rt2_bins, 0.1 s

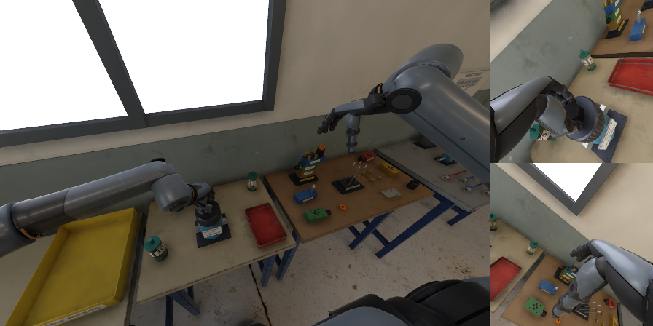R 450 -406 430, 0 0 -100, 100 0 0, 96, tips 17 -13 122, 29 106 123, 6 107 125, -18 107 121. L 515 5 176, 1 0 -100, -87 49 0, 33, tips 17 -23 124, 26 -72 125, 6 -72 125, -14 -68 121. Base. Camera 132 -25 687, 73 -22 -64, -29 -96 0

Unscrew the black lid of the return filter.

0 128 128 128 128 128 128 0 128 128 128 128 128 128 128 128 128 128 128 128 128 128 128 128 128 129 213 129 124 125 128 131 127 128 130 127 128 128 128 128 128 128
